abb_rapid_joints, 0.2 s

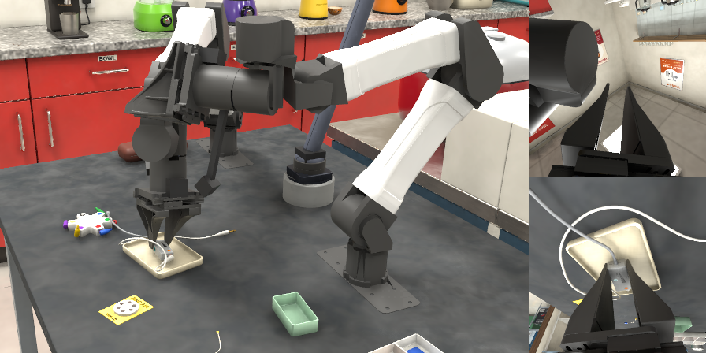R joints 58 45 65 55 88 -34, 334 104 872, 11 25 -96, -99 -3 -12, 22. L joints 3 -37 141 -13 47 -27, 378 182 1120, 70 -71 -2, 65 63 43, 22. Camera 598 1056 1392, -40 -83 -38, -91 42 2
T_ROB_R: MoveAbsJ [58.0,44.6,64.8,54.9,87.9,-34.3], vmax, fine, tool0;
T_ROB_R: g_MoveTo 22.2;
T_ROB_L: MoveAbsJ [3.0,-37.3,141.2,-12.7,47.5,-26.5], vmax, fine, tool0;
T_ROB_L: g_MoveTo 21.5;

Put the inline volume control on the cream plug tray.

T_ROB_R: MoveAbsJ [56.4,48.4,58.5,60.4,83.0,-34.7], vmax, fine, tool0;
T_ROB_R: g_MoveTo 12.2;
